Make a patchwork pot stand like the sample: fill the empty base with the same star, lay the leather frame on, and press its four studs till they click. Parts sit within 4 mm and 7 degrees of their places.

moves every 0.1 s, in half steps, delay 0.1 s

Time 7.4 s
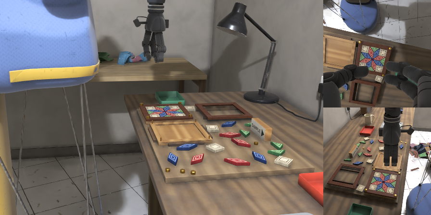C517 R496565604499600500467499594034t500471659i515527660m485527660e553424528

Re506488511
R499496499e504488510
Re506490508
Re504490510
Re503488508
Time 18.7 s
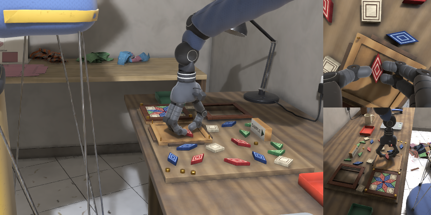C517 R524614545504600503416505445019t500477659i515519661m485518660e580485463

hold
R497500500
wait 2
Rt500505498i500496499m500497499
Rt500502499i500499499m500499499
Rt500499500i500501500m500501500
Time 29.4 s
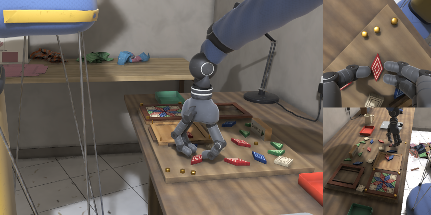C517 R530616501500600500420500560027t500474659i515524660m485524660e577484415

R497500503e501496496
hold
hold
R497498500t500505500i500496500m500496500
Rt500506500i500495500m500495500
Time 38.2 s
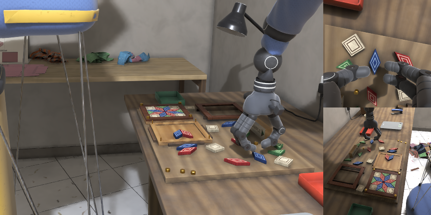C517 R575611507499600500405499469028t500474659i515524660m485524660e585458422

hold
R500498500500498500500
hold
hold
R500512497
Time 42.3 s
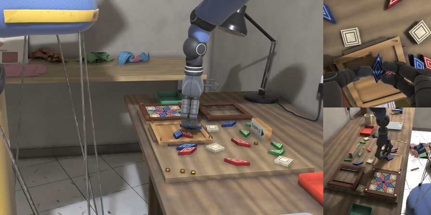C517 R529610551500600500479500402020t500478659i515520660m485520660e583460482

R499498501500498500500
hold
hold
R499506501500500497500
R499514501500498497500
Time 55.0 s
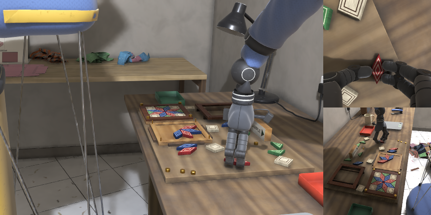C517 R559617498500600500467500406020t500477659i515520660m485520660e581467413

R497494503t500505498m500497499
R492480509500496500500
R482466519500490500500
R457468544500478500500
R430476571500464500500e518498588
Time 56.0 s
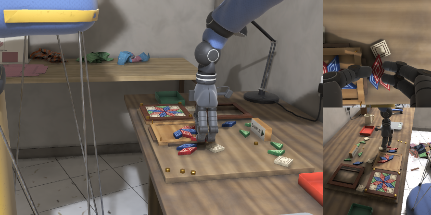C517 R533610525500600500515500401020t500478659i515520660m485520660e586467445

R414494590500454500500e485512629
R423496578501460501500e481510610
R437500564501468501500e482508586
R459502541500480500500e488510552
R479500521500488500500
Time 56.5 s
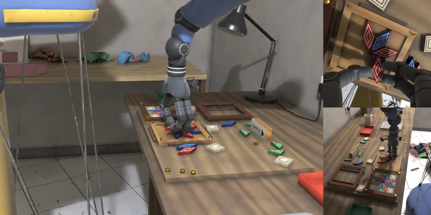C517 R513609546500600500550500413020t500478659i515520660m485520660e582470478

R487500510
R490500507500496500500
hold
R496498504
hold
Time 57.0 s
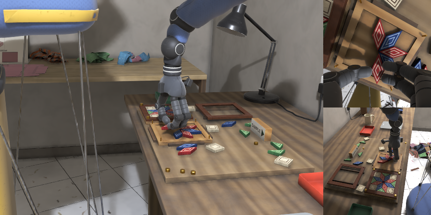C517 R511610548500600500554500416020t500478659i515520660m485520660e580471484

hold
hold
R494510500501500501500
R494520500
R497518500501500501500
R501510501
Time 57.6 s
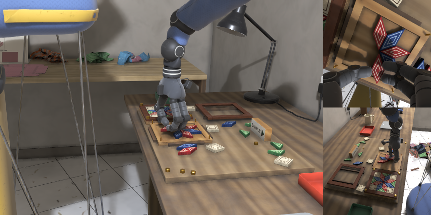C517 R510612548499600500554501416020t500478659i515520660m485520660e580473483

R501506501
hold
R499500501
hold
hold
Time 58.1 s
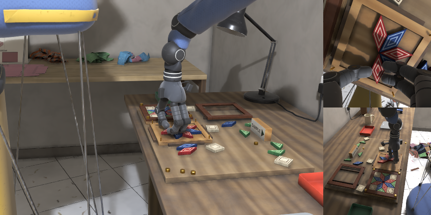C517 R511614548499600501554501416020t500478659i515520660m485520660e580474482

Rt500504498i500497499
Rt500501500i500499500m500499500
Rt500499500i500501500m500501500
Rt500498500i500502500m500502500
hold
Ri500502500
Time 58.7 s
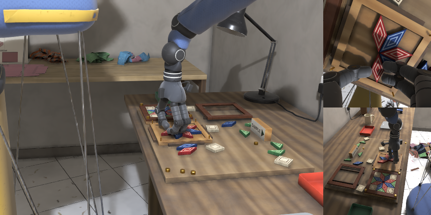C517 R511614548499600501554501416021t500477659i515521660m485521660e580474482

R500496503500498500500m500501500
R514484511500494500500
R536472521500488500500
R571474539500476500500
R599484556499466499500
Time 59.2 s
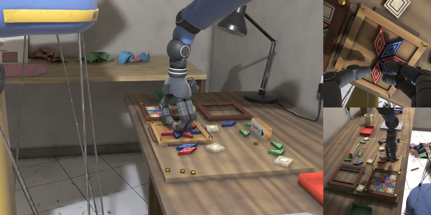C517 R517611551499600501560502420024t500476659i515523660m485522660e581471482

R614490564499462499500e506452514
R616494564500460500500e502456521
R618498566500460500500
R615500563501462499500
R601500557501466499500
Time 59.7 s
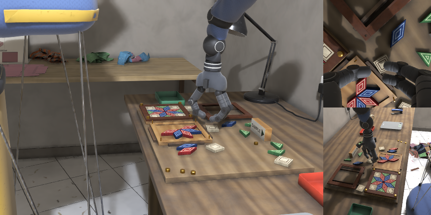C517 R549610568499600500585501447024t500476659i515523660m485522660e582459487

R582502545500472497500
R553502532500480497500
R528502517501490499500
R513500507501496499500
R507500504501498499500
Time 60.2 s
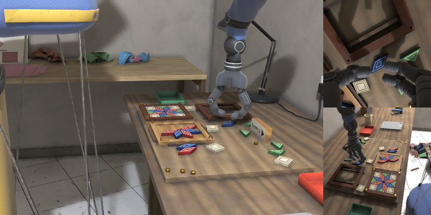C517 R566611577499600500594501465024t500476659i515523660m485522660e580456494

R501500504501498499500
R500500503
hold
hold
hold
R497488500500492500500t500492500i500508500m500508500
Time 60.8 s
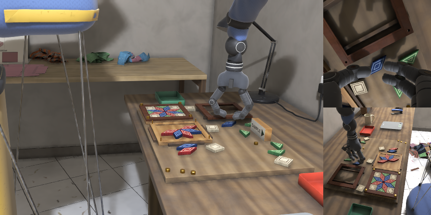C517 R567611578500600500594500466024t500476659i515523660m485522660e580456494

R500480500500482500500t500488500i500512500m500512500
R503488500500472500500
R503502500500466500500
R503506500499474499500
R501504501499486499500
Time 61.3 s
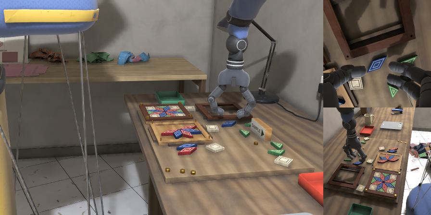C517 R568610577500600500599501485047t500465659i515534660m485534660e580452496

R499504501500492500500
hold
R499500499500498500500
hold
hold
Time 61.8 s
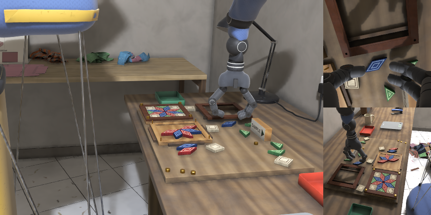C517 R568611577500600500600500493048t500464659i515535660m485534660e579452497

R496498501
hold
hold
R499514501
R499528501
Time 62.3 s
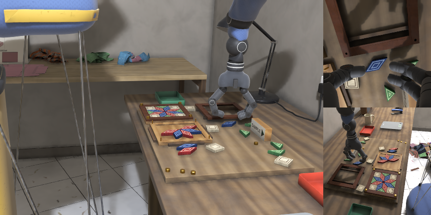C517 R568611577500600500600500493048t500464659i515535660m485534660e579452497

R497528500
R499520501501498499500
hold
R497500500
hold
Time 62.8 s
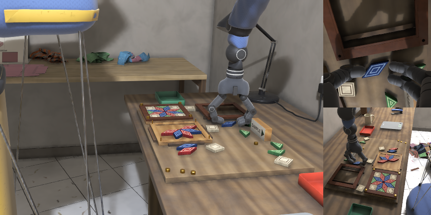C517 R568617577500600500600500494048t500464659i515535660m485534660e578457498

hold
Rt500504500i500496500m500496500
Rt500505500i500495500m500495500
Ri500495500m500495500
Rt500506500i500495500m500495500
Ri500495500m500495500
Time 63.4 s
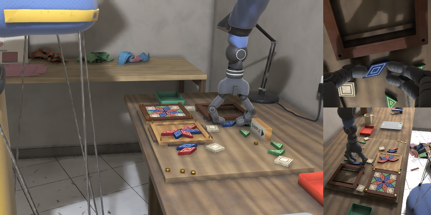C517 R568617577500600500600500494039t500468659i515530660m485530660e578457498

Rt500504500i500495500m500495500
Rt500503500i500495500m500495500
Ri500495500m500495500
Rt500503500i500495500m500495500
Rt500503500i500495500m500495500
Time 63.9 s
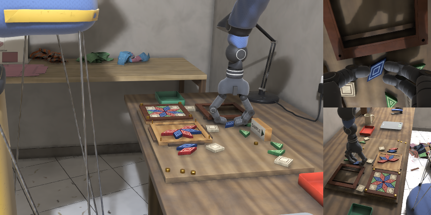C517 R568617577500600500600500494026t500474659i515523660m485523660e578457498

Rt500504500i500495500m500495500
Rt500499500i500500501m500495500
Rt500500499i500499500m500499500
Rt500503498i500498499m500499499
Rt500504498i500497498m500498498
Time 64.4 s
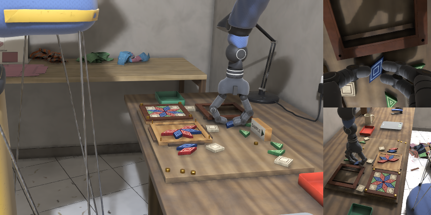C517 R568617577500600500600500494021t500475659i515520661m485517661e579456498

hold
R496496501500502500500t500505498i500496498m500497498
R486480497500508500500i500496499m500497499
R469464489500520500500
R430466474499544499500e514526449
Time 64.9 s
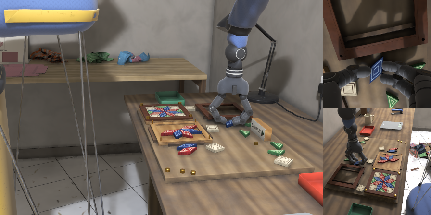C517 R567616577500600500600500491020t500476659i515519660m485517660e579456497

R395478458497568500500t500505498m500496498e512590419
R385486454500576500500i500495498e506594425
R389490453500576500500t500506498e498568453
R388492457497574500500t500506497
R388496460497572500500
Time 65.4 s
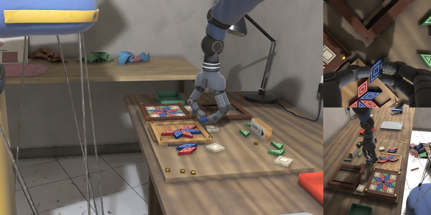C517 R543610567500600501578500437020t500476659i515519661m485517660e581470481

R392498458499570501500e490542493
R399498460500566500500e492528503
R413500465500558500500
R440502478499538501500
R469502489497520500500
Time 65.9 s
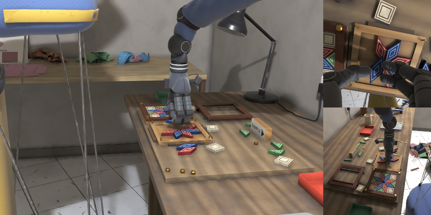C517 R515609556500600501526501403020t500476659i515519661m485517660e579481480

R482500496497510500500
R489500497499506501500
R493500499499504501500
hold
hold
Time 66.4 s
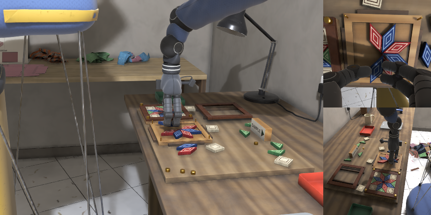C517 R510610554500600500514500401020t500476659i515519661m485517660e578484480

R496508504501500496500
R494518509503498494500
R497516506
R500510500
R500506497
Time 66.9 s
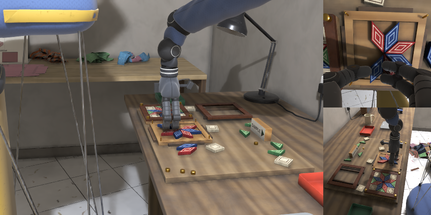C517 R510613555502600501515500401020t500476659i515519661m485517660e577486482

R499504499
hold
hold
hold
Rt500503499i500497499m500498499
Rt500501500i500499500m500499500
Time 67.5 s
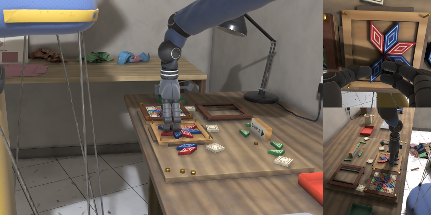C517 R510614554502600501515501401020t500476659i515519661m485517660e576486481

Rt500498500i500502500m500502500
Rt500497500i500503500m500503500
Rt500496500i500505500m500506500
Rt500499500m500505500
Rt500501499
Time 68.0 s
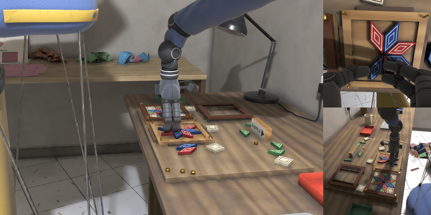C517 R510614554502600501515501401027t500473659i515523661m485522660e576486481

Ri500501499m500502500
R501490493500492500500
R505476477500478500500
R515472453500458500500
R525480429499434501500
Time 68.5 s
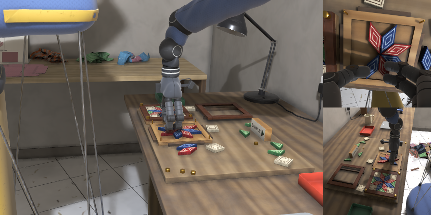C517 R511611551502600501527501404027t500474658i515524660m485524660e578484479

R530490415499422501500e528452421
R530494412499418501500
R529498414499418501500
R529502416497422503500
R529504422499426501500
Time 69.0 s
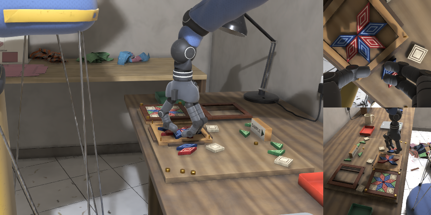C517 R520610528501600501585500447027t500474658i515524660m485524660e584472460

R521504439499442501500
R511504463497464500500
R506502483499482499500
R503500491500490500500
R500500494500494500500e501492493
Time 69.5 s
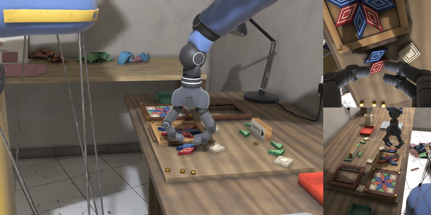C517 R524611515500600500599500483027t500474658i515524660m485524660e586468447

Re501494499
R497498500
R497498500499500501500
hold
hold
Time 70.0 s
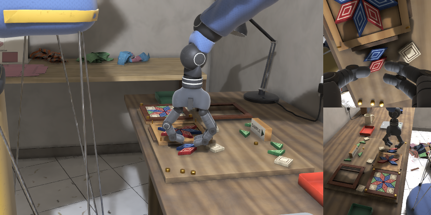C517 R524611515500600500599500485027t500474658i515524660m485524660e586466446

Rt500499500m500501500
R500506500t500492500i500508500m500508499
R499514499
R499518499m500506500
R497518500
R497516500
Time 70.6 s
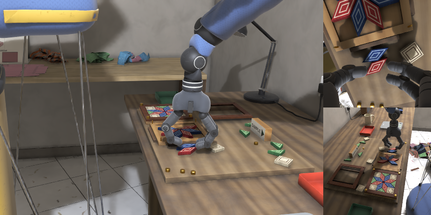C517 R525614515499600500599500485042t500467658i515531660m485531660e585469446

R499514501
R499508501
hold
hold
Rt500506500i500496500m500496500
Rt500507500i500495500m500495500
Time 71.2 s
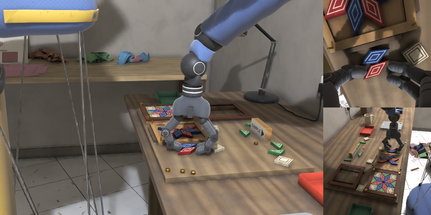C517 R525617515500600500599500485043t500466658i515532660m485532660e585471446

Ri500495500m500495500
Rt500503500i500495500m500495500
Rt500502500i500495500m500495500
Ri500495500m500495500
Rt500503500i500495500m500495500
